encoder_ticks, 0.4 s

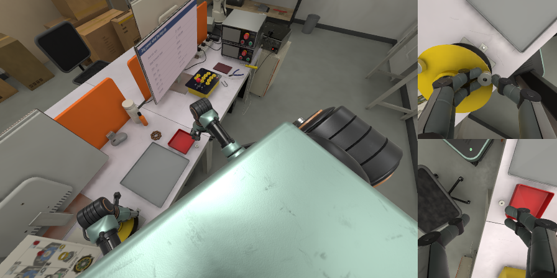R joints 5 3 101 3 -106 -41, 440 -255 198, 0 0 -100, 75 66 0, 58, tips 0 -38 145, 12 37 146, -12 37 147. L joints -15 -5 110 -6 -94 61, 340 225 140, 2 3 -100, -46 -89 -3, 14, tips 0 14 145, 12 -17 147, -12 -17 146. Torso joints 892. Base. Camera 106 -40 886, 39 -30 -87, -60 -80 0
2101,2085,3200,2083,845,1582,58,0,-38,145,12,37,146,-12,37,147,1881,1995,3302,1978,974,2741,14,0,14,145,12,-17,147,-12,-17,146,892,0,0,2048

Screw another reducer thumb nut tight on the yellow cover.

2101,2085,3201,2083,845,1582,58,0,-38,145,12,37,147,-12,37,147,1872,2021,3310,2019,980,2137,0,0,6,142,12,-8,144,-12,-12,144,892,0,0,2048
